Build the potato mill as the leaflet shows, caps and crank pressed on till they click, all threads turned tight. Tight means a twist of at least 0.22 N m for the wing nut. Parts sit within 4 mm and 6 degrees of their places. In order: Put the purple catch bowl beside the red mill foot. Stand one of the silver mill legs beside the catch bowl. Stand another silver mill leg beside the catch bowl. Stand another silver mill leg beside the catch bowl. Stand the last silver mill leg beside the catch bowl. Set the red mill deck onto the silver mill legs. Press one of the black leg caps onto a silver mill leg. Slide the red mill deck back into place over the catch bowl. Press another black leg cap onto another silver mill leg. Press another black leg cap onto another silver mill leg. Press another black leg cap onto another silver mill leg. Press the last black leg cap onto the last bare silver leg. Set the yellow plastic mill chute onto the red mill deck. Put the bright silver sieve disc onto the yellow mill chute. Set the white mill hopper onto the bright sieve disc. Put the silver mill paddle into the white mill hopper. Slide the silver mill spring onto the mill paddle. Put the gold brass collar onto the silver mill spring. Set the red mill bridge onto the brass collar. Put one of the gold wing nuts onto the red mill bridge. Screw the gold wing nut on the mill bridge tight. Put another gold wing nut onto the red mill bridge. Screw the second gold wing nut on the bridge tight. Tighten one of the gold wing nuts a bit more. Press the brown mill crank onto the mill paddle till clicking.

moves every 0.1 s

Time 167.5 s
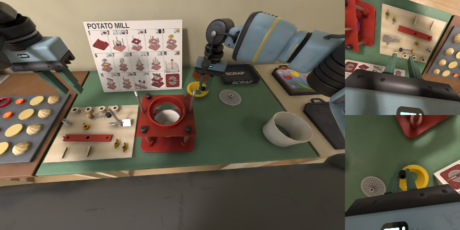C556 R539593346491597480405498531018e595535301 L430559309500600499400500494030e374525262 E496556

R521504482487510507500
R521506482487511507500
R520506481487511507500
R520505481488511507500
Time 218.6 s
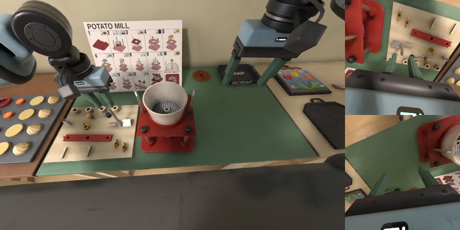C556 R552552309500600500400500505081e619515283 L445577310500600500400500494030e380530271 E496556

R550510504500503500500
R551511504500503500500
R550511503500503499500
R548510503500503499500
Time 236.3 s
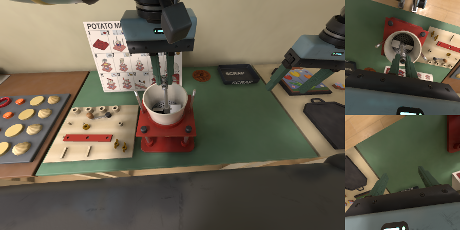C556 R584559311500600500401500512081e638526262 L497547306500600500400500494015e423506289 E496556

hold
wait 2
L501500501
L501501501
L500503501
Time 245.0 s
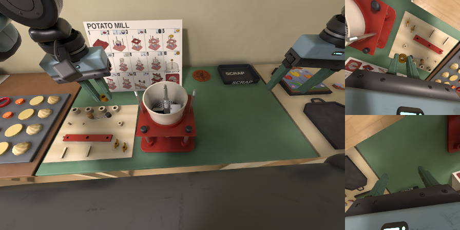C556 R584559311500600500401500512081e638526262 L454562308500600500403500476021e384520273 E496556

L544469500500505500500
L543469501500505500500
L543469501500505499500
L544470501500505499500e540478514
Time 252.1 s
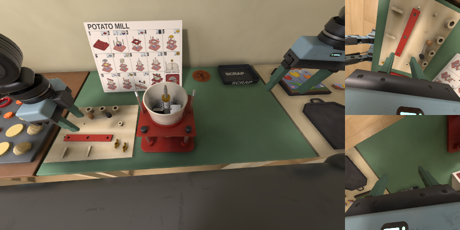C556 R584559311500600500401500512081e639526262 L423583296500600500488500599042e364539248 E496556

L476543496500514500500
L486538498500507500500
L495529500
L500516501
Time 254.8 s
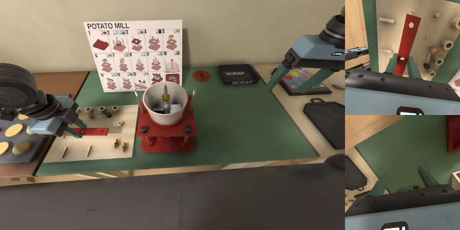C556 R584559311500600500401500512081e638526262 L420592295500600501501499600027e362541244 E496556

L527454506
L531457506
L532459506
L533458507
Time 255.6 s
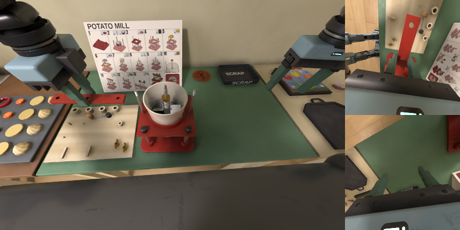C556 R584559311500600500401500512081e638526262 L448555301499600500500500600027e381522271 E496556

L543471509e536467521
L546474510e541472522
L548479510500499500500
L550481510
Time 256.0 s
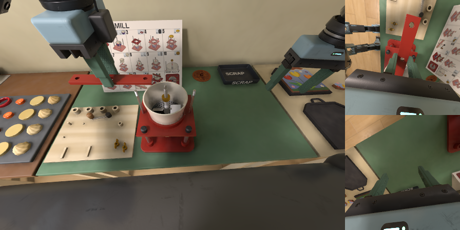C556 R584559311500600500401500512081e638526262 L469544305499600500500500600027e399509281 E496556

L549482510
L549484510
L547491509e545489510
L537507507e532498508
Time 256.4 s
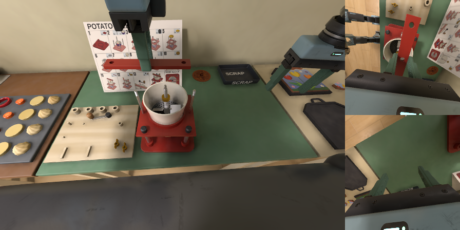C556 R584559311500600500401500512081e638526262 L490537310499600500500500600027e420503287 E496556

L523521505e517506507
L511524503
L503519501
L500511500
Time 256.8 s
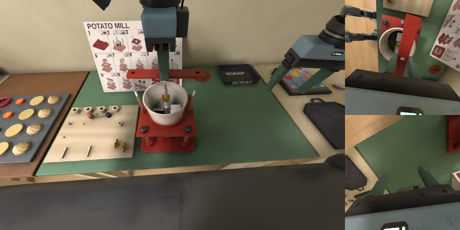C556 R584559311500600500401500512081e638526262 L497546311500600500500500600027e425507290 E496556

hold
hold
hold
hold
L499500494
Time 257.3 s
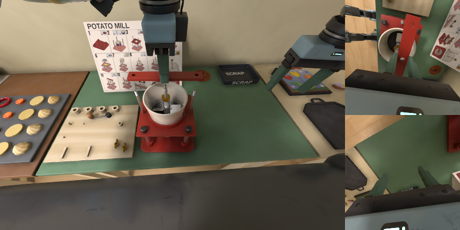C556 R584559311500600500401500512081e638526262 L497547311500600500500500600027e425507290 E496556

L499500489
L499501489
L499502491
L499501494
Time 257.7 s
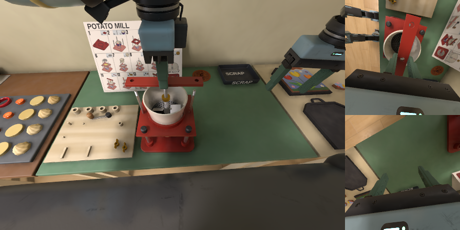C556 R584559311500600500401500512081e638526262 L496548307500600501500499600027e423507290 E496556

L499500498
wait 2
L500500500
L501502500500499500500
L501504500
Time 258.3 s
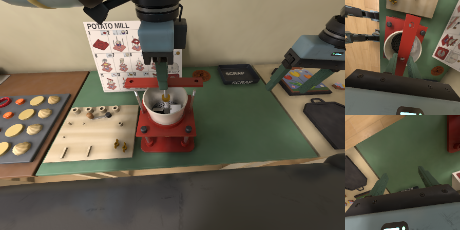C556 R584559311500600500401500512081e638526262 L496548306500600501499499600027e423508290 E496556

L500505500
L500505500
L500505500
L500504500
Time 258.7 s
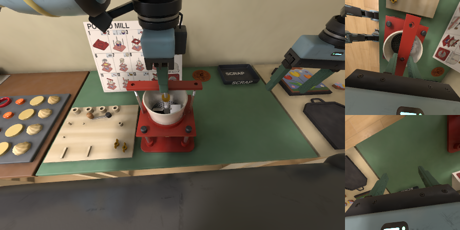C556 R584559311500600500401500512081e638526262 L496551306500600501499499600027e423509290 E496556

L500504500
L500505500
L500505500
L500505500
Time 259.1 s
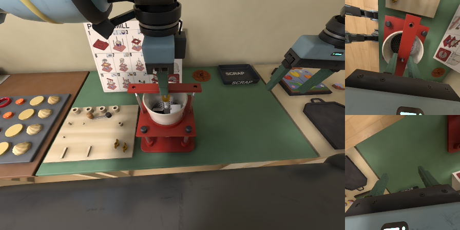C556 R584559311500600500401500512081e638526262 L496553306500600501499499600027e422510290 E496556

L500505500
L500505500
L500505500
L500504500
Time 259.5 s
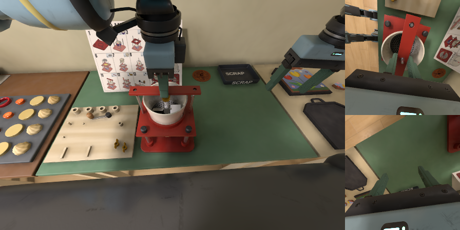C556 R584559311500600500401500512081e638526262 L496555306500600501499499600027e422511291 E496556

L500504500
L500504500
L500503500
hold
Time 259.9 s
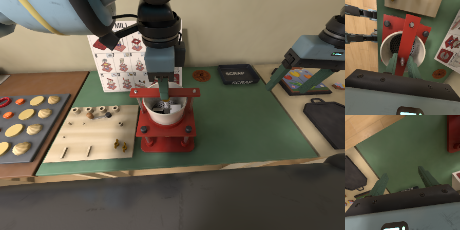C556 R584559311500600500401500512081e638526262 L496557306500600501499499600027e422512291 E496556

hold
hold
L500504500e499498499
L500508500
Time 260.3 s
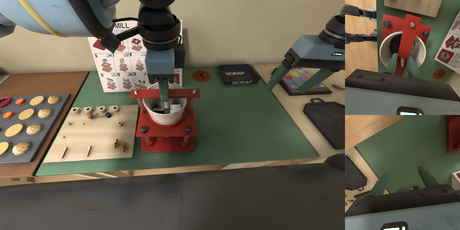C556 R584559311500600500401500512081e638526262 L496558306500600501499499600027e422512291 E496556

hold
L499502500
hold
hold
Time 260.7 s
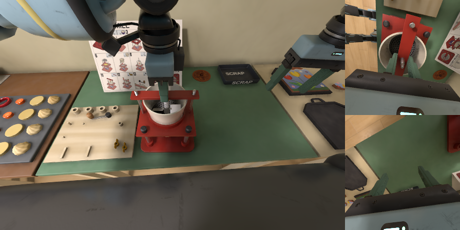C556 R584559311500600500401500512081e638526262 L496559306500600501499499600027e421512291 E496556

L500501500
L500503500
hold
hold
L499501500500500500513
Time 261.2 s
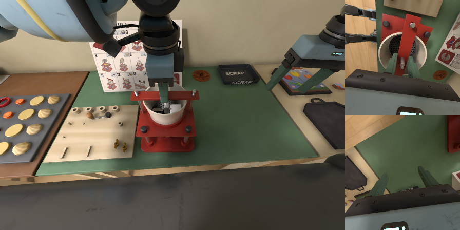C556 R584559311500600500401500512081e638526262 L496560306500600501499499600027e421513291 E496556

hold
L500501500
hold
hold
hold
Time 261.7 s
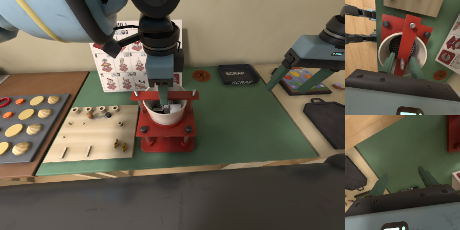C556 R584559311500600500401500512081e638526262 L496560306500600501499499600040e421513291 E496556

L500485500
L499471499499499500500
L494466496499493500500
L486470493500484500500
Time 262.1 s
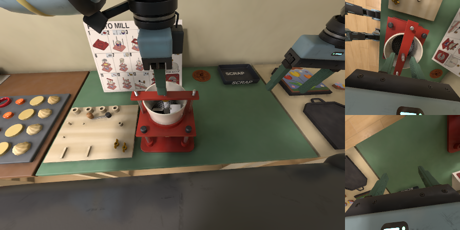C556 R584559311500600500401500512081e638526262 L494549305500600500491500600040e421508290 E496556

L476486488500472501500e477484486
L468502484500463501497
L466512483500460500500
L467517483499460500500
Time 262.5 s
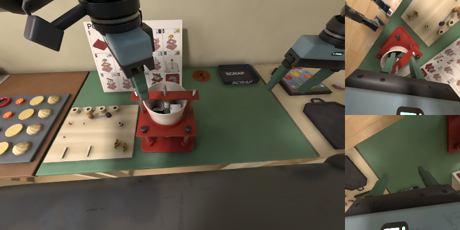C556 R584559311500600500401500512081e638526262 L481550299500600501440500580037e408504283 E496556

L468527483499461500500e466505484
L468537483499464501500e467508484
L469542484499466501500e469512485
L471544485500466500497
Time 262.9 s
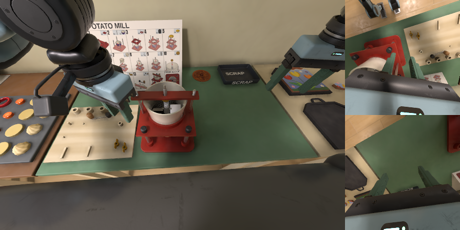C556 R584559311500600500401500512081e638526262 L467566291500600500407500537037e394508276 E496556

L473545486500466500500
L474547486500467501500
L479548489500474501500
L485549493500483500500e489522497
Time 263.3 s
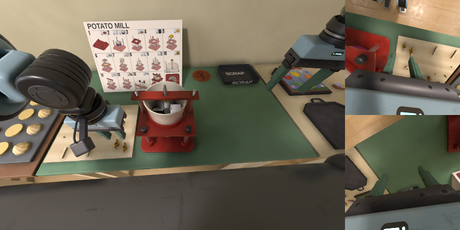C556 R584559311500600500401500512081e638526262 L457588286500600500400500495034e383518272 E496556

L492542496500492500500
L497530498
L499516499500500500500
L500505500
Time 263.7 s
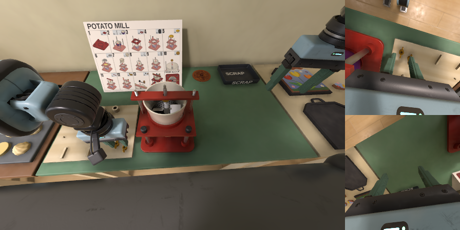C556 R584559311500600500401500512081e638526262 L455599285500600500400500490034e382525272 E496556

hold
hold
hold
L502509500500502500500
L503518499500504500500
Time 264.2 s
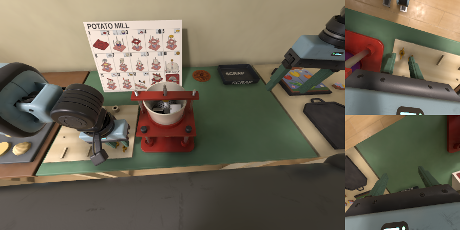C556 R584559311500600500401500512081e638526262 L456602285500600500400500493034e383526273 E496556

L502521499500503500500
L501519500
L500512500
hold
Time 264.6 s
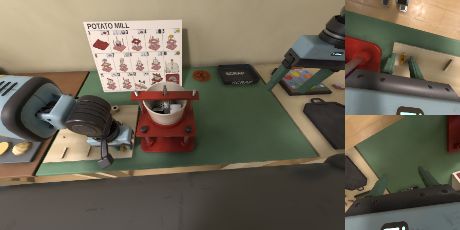C556 R584559311500600500401500512081e638526262 L456608285500600500400500494034e384530275 E496556

hold
L500499500500500500465
hold
hold
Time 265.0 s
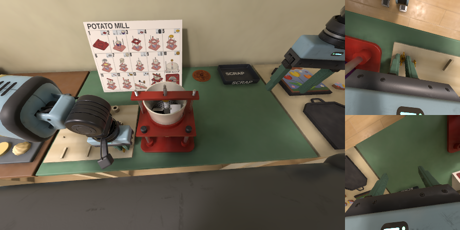C556 R584559311500600500401500512081e638526262 L456608285500600500400500494015e384530275 E496556

hold
hold
hold
L500487500
Re500500500 L501472501e499482495
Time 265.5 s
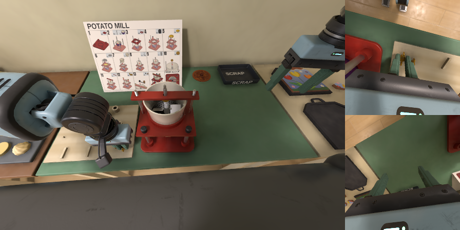C556 R584559311500600500401500512081e638526262 L456604285500600500400500494014e383529274 E496556

L503460503e499473494
L505453506500501500500
L509450512500502500500
L512452515500503500500
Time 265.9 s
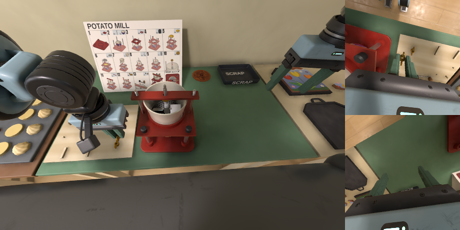C556 R584559311500600500401500512081e638526262 L459583289500600500400500496014e384518273 E496556

L513453517500504500500
L514454518500504500500e516476503
L515454519500504500500
L516454519500503500500
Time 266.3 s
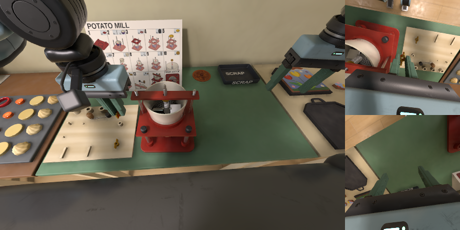C556 R584559311500600500401500512081e638526262 L466563297500600500400500502014e391508274 E496556

L516455521500504500500
L517456523500504500500
L519460524500504500500e528482508
L520467525501505500500e529484508
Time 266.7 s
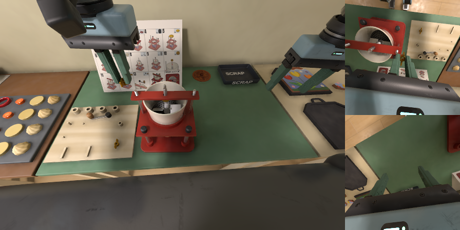C556 R584559311500600500401500512081e638526262 L474544307500600500400500508014e402500277 E496556

L516490521501504500500
L510514514500502500500
L504522507500501500500
L501519502
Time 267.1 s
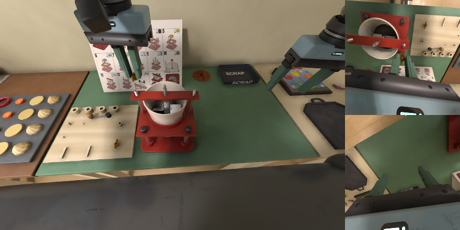C556 R584559311500600500401500512081e638526262 L477548312500600500401500512014e408501281 E496556

L500511500
hold
hold
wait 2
L499500493
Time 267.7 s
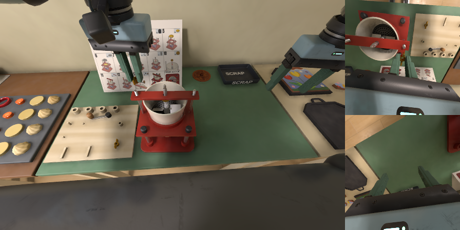C556 R584559311500600500401500512081e638526262 L477550312500600500401500512014e407502282 E496556

L499501486
L499502484
L499502487
L499501493
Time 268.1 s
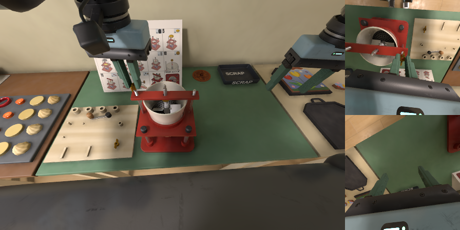C556 R584559311500600500401500512081e638526262 L477551306500600500401500512014e405502280 E496556

Le500496498
hold
hold
L501501500
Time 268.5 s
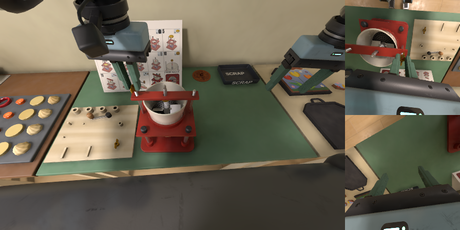C556 R584559311500600500401500512081e638526262 L477551306500600500401500512014e405501280 E496556

L501502501
L501504501
L500505501
L500505501
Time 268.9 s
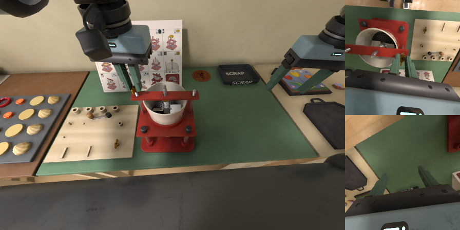C556 R584559311500600500401500512081e638526262 L477553306500600500401500512014e405502280 E496556

L500505501
L500505500
L500505500
L500505500
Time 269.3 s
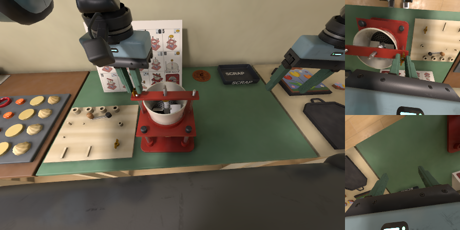C556 R584559311500600500401500512081e638526262 L477555306500600500401500512014e405503281 E496556

L500505500
L500505500
L500500500
hold
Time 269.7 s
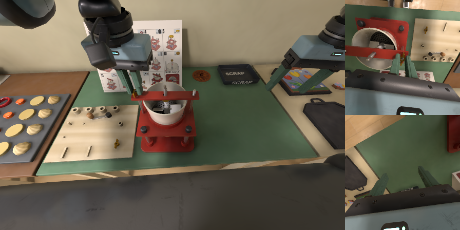C556 R584559311500600500401500512081e638526262 L477556306500600500401500512014e405504281 E496556

hold
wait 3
L500500500500523500500
L500501500500546500500e499511505
L500501500500554499500
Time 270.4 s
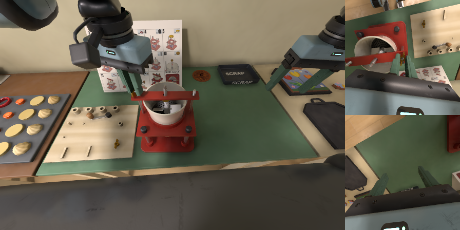C556 R584559311500600500401500512081e638526262 L477556306500600500410500544014e404506282 E496556

L501501500500555499500
L501501500500556499500e499512505
L501501500500552499527
L501501500500533499500
